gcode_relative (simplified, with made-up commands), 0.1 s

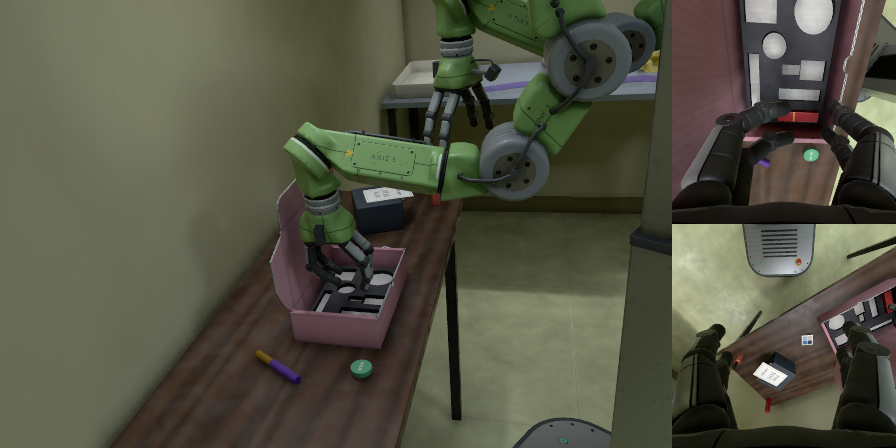R 317 23 288, 0 0 -100, 0 100 0, 126, tips 18 -74 147, 18 74 147, -18 74 147, -18 -74 147. L 357 345 108, 5 -10 -99, -86 -50 1, 39, tips 18 54 147, 18 -1 139, -18 5 136, -18 54 146. Base. Camera -370 949 673, 69 -58 -44, -69 -72 -12

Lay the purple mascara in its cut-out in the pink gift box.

T2 G91 G1 X-5.1 Y9.5 Z2.8 A-0.7 B0.4 C2.0 S32.6
T2 M100 (index) 0.0 1.7 -0.8
